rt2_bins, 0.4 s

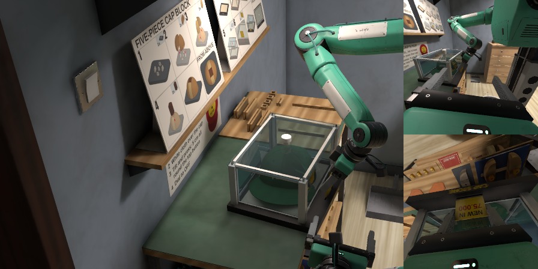R 370 -42 869, 50 -9 -86, 17 99 0, 69. L 300 328 1014, -1 -100 -6, -99 1 -14, 110. Base. Camera 250 1222 1810, 32 -79 -52, -94 -32 -9

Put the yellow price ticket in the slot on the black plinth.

0 129 128 122 128 128 126 117 128 128 128 128 128 128 0 128 128 128
